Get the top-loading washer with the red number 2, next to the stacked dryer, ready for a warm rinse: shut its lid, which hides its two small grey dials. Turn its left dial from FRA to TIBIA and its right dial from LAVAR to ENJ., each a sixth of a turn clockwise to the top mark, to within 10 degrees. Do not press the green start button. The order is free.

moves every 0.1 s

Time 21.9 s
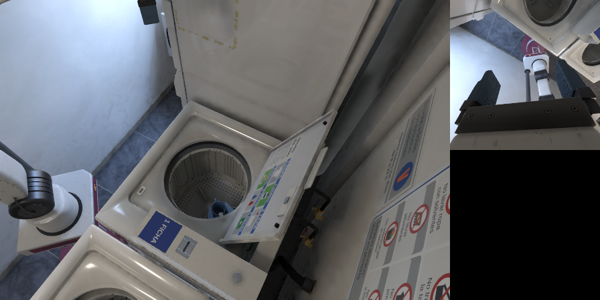C559 R453614424500600500528500404094e314603362

hold
R507503495500498500500
R518508487500496500500
R529513479500494500500
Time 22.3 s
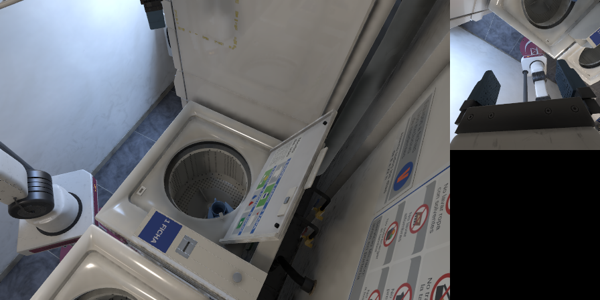C559 R456616421500600500530500405094e316603363

R536515473500492500500
R540516470499491500500
R541517469499491499500
R541518469500491499500
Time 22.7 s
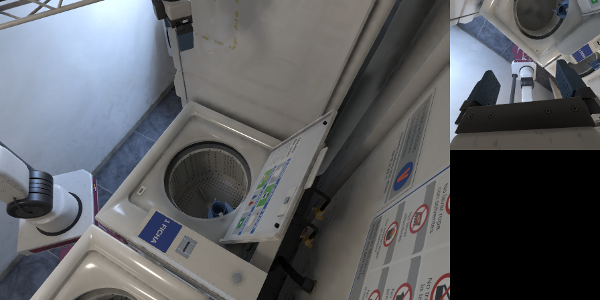C559 R475624408500600500544500410094e326604365

R540517469500491499500
R541517470499491499500
R541517470499492500500
R541518469499492500500
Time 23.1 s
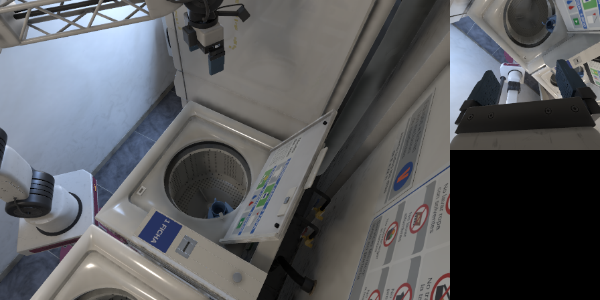C559 R493631394500600499555499416094e339606366

R541517469499491499500
R541518470499491499500
R541517470500491499500
R540517470500491500500
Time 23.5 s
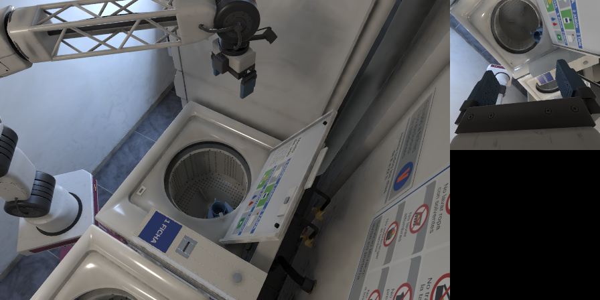C559 R510638381501600499566499425094e354609365

R540517469499491500500
R541518469499491499500
R541517470500491499500
R541517470500491499500
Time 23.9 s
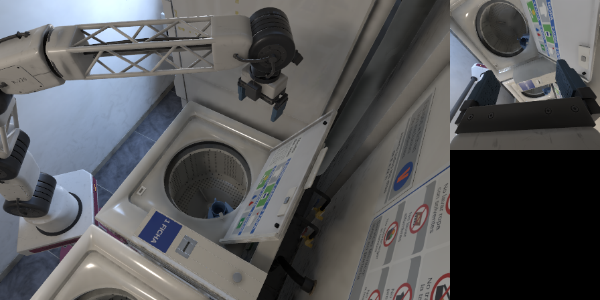C559 R528646368502600499576498435094e370615363

R541518470499491499500
R540518469499491499500
R540519470499491500500
R539521471499492500500
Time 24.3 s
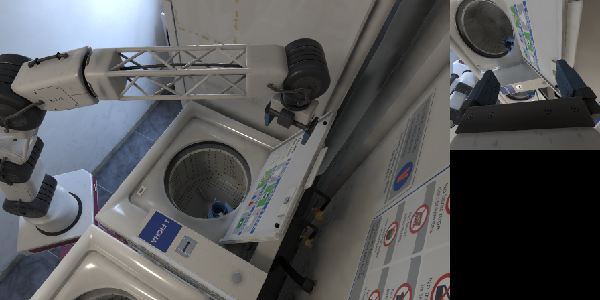C559 R545654355502600498584497445094e387622359

R538525472500492499500
R536529473500493499500
R534534475
R526536481
